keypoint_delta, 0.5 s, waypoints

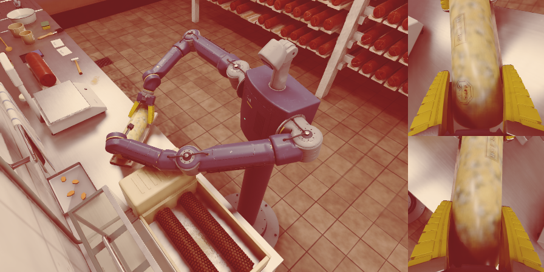R -359 1062 1080, -31 79 -52, -95 -23 22, 91. L -400 1060 897, -10 77 63, 93 30 -22, 98. Camera 1102, 0 74 67, 100 0 0

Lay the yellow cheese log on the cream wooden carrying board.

R504491502519506498482497505 L503491496508506495488497501
